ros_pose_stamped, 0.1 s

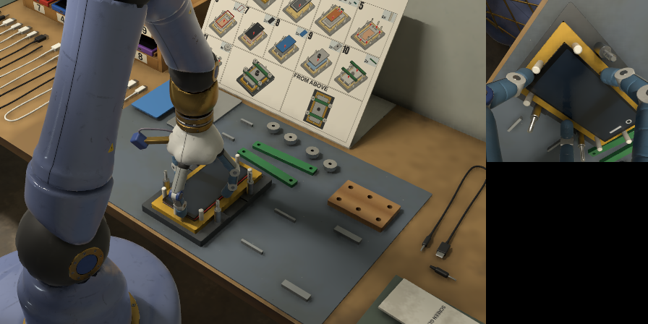R 376 70 45, -1 0 -100, 97 23 0, 86, tips 0 -51 146, 44 26 147, -44 25 147. Base. Camera -268 -530 865, 60 47 -65, 63 -78 2
pose: {position: {x: 0.3760, y: 0.0704, z: 0.0446}, orientation: {x: -0.619, y: -0.785, z: 0.000, w: 0.004}}
gripper: {position: 0.0856}
thumb: {thumb_x: 0.0000, thumb_y: -0.0506, thumb_z: 0.1464}
index: {index_x: 0.0441, index_y: 0.0256, index_z: 0.1467}
middle: {middle_x: -0.0442, middle_y: 0.0253, middle_z: 0.1466}
base: {forward: 0.0000, left: 0.0000, turn_left: 0.000}

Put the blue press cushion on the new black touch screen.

pose: {position: {x: 0.3761, y: 0.0705, z: 0.0464}, orientation: {x: -0.619, y: -0.785, z: 0.000, w: 0.004}}
gripper: {position: 0.0864}
thumb: {thumb_x: 0.0000, thumb_y: -0.0513, thumb_z: 0.1462}
index: {index_x: 0.0441, index_y: 0.0255, index_z: 0.1464}
middle: {middle_x: -0.0440, middle_y: 0.0255, middle_z: 0.1467}
base: {forward: 0.0002, left: -0.0001, turn_left: 0.000}
